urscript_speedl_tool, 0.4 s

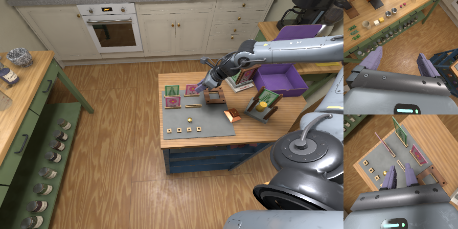R 140 610 529, -45 87 21, 42 0 91, 26. L -453 316 -232, -50 77 41, 65 2 76, 94. Base. Head -54 59. Camera 804, 0 86 52, 100 0 0

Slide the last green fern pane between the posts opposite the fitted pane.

speedl(in_tool([0.021, 0.006, 0.021, 0.02, 0.00, -0.04]), a=5) # right
rq_move(183) # right
speedl(in_tool([0.000, 0.000, 0.000, 0.00, 0.00, 0.00]), a=5) # left
rq_move(0) # left
set_base([0.001, 0.001, 0.000])
set_head([0.00, 0.00])
